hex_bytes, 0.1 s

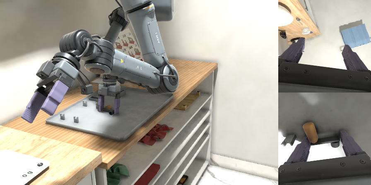R -170 629 1446, -8 98 -15, 88 0 -47, 76. L -236 291 670, -33 54 -77, 67 -44 -60, 94. Base. Camera 1499, -1 35 94, 100 4 0

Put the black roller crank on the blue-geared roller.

800800800800800800601800800800800800800000800800800
